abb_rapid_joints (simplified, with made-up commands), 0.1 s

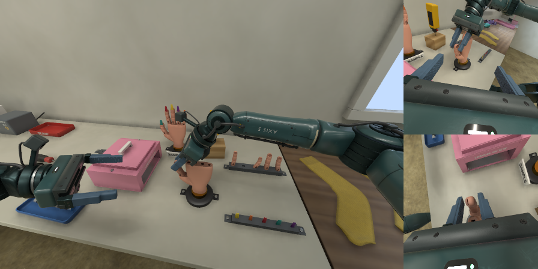R joints 90 23 -88 94 -83 55 -10, 481 73 145, 10 60 -79, 98 -18 -1, 30. L joints 86 93 -98 124 -15 39 -90, 381 209 199, 31 -93 -22, -95 -31 0, 110. Torso joints 267. Base. Camera 119 -1 477, 85 -1 -53, -1 -100 0
T_ROB_R: MoveAbsJ [89.6,22.6,-88.1,93.7,-83.2,54.5,-10.5], v10, fine, tool0;
T_ROB_R: g_MoveTo 30.2;
T_ROB_L: MoveAbsJ [85.9,92.6,-97.5,123.8,-14.7,39.3,-90.0], v10, fine, tool0;
T_ROB_L: g_MoveTo 110.0;
Set_torso [266.9];
Set_base [0.0,0.0,0.0];

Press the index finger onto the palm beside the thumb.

T_ROB_R: MoveAbsJ [91.0,23.7,-87.0,94.4,-81.6,56.2,-10.7], v60, fine, tool0;
T_ROB_L: MoveAbsJ [85.8,92.6,-97.5,123.8,-14.7,39.3,-90.0], v10, fine, tool0;
